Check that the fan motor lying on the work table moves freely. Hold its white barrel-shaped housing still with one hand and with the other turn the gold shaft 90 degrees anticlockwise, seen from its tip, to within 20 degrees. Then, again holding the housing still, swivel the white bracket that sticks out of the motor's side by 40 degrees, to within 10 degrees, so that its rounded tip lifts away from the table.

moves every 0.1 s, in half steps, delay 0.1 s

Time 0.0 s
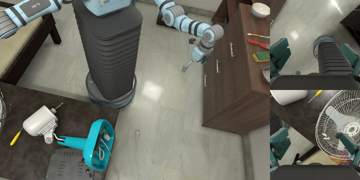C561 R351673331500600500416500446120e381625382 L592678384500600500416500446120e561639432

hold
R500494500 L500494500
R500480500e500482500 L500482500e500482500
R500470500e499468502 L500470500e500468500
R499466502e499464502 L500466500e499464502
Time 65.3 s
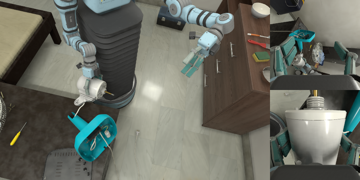C561 R459716367503592461459466415105e424687434 L560629345436538433463408483096e564625432

R533488480502522497500
R538486474502526497500
R540486470500528496500
R538486471500528496500
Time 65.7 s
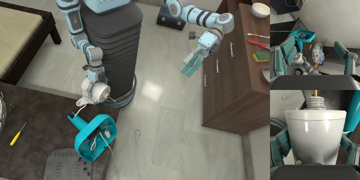C561 R465716362497593464444469423105e436688430 L560629345437538433463409483096e564625432

R531486474500526496500
R527486477500522496500
R523486483499518497500
R519486488499514497500
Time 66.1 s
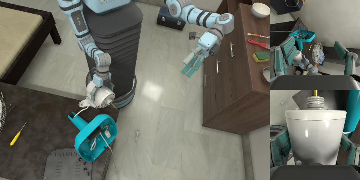C561 R471716356491594468430471435105e447686423 L560629345437538433463409483096e564625432

R510488494
hold
R500488504497500498500
hold
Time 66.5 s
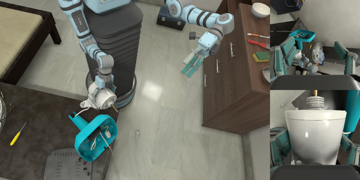C561 R473715354490594468427472438105e450684420 L560629345436538433463408483096e564625432

hold
R507494495497504501500
R512496486496510502500
R519498479495516504500
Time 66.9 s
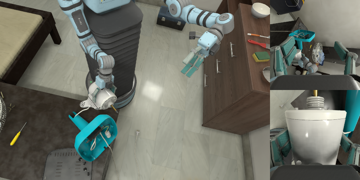C561 R474716353488594468425470441105e451684420 L560629345436538433463409483096e564625432

R523498472495520504500
R525498473494518503500
R523496476495516501500
R517494482495512501500
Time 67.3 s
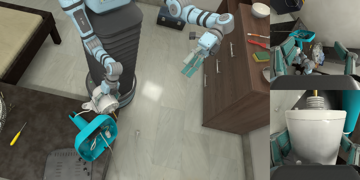C561 R478719347478593469418465454105e458681414 L560629345436538433463409483096e564625432

R512492486496508500500
R507490495496504500500
R504488500
hold
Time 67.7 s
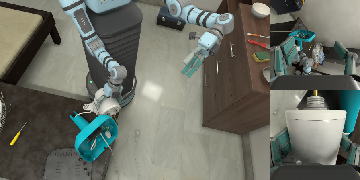C561 R480719344475592470416464459105e461678410 L560629345436538433463408483096e564625432

hold
R505494499498500503500
R511500493495500509500
R516508488494498515500
